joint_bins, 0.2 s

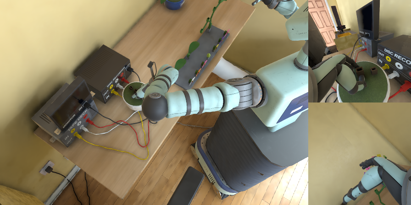R joints 23 40 -7 121 -102 27 -131, 490 -126 325, 7 99 12, 98 -9 19, 81, tips 13 -10 103, 18 89 104, 3 90 105. L joints 49 100 -74 129 76 -110 -137, 363 520 105, 50 26 -82, 46 -89 0, 3, tips 13 -27 91, 16 -46 93, 5 -38 53. Torso joints 243. Base. Camera -211 701 1182, 41 -20 -89, -44 -90 0

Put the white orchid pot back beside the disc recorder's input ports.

128 128 128 128 128 128 128 255 128 128 128 128 128 128 128 128 128 126 125 127 126 125 129 129 0 128 128 128 128 128 128 128 128 128 128 128 128 128
